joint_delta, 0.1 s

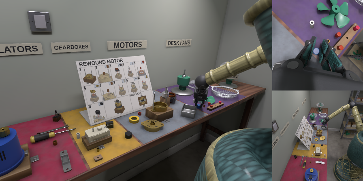R joints 144 32 19 107 -93 -49 100, 818 -384 43, 44 -36 -82, -63 -78 0, 21. Torso joints 554. Camera -74 313 518, 90 -24 -35, -25 -97 2

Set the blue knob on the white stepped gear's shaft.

R520500503504519495476479
